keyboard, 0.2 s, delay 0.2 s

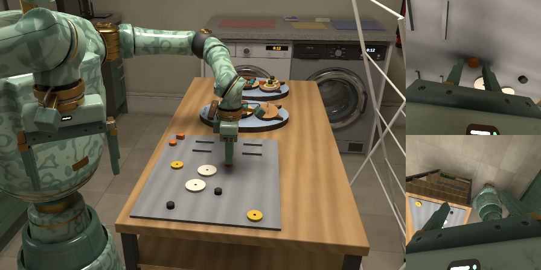R -207 327 513, 0 100 0, -94 0 -35, 110. L 66 554 954, 0 100 -1, -12 -1 -99, 41. Base. Camera 594, -1 45 89, 100 2 0

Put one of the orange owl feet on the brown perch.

L> d1 f3 x40
